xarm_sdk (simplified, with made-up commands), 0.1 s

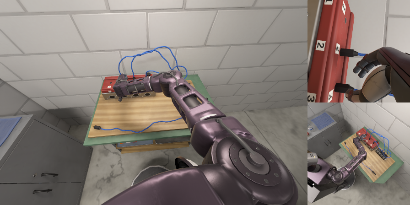R 685 -107 174, 44 -65 -62, 89 43 18, 31, tips 13 18 104, 20 61 105, 5 61 105, -8 34 55, -18 32 50. Base. Head -25 52. Camera 119 -34 645, 55 -26 -79, -43 -90 0
arm.set_servo_cartesian([684.9, -106.8, 174.3, 163.8, 49.8, 103.2])
arm.set_gripper_position(326)
arm.move_thumb(12.5, 17.6, 104.2)
arm.move_index(19.9, 61.0, 105.0)
arm.move_middle(5.1, 61.2, 105.3)
arm.move_ring(-8.1, 33.9, 55.2)
arm.move_little(-17.9, 32.5, 49.8)
base.move(0.0, 0.0, 0.0)
head.move(-25.4, 52.3)

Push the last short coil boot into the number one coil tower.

arm.set_servo_cartesian([670.0, -95.3, 173.3, 158.3, 42.6, 93.9])
arm.set_gripper_position(330)
arm.move_thumb(12.7, 17.7, 104.2)
arm.move_index(19.6, 61.8, 105.1)
arm.move_middle(5.1, 61.3, 105.3)
arm.move_ring(-8.1, 33.9, 55.3)
arm.move_little(-17.4, 32.7, 49.4)
base.move(0.0, 0.1, 0.0)
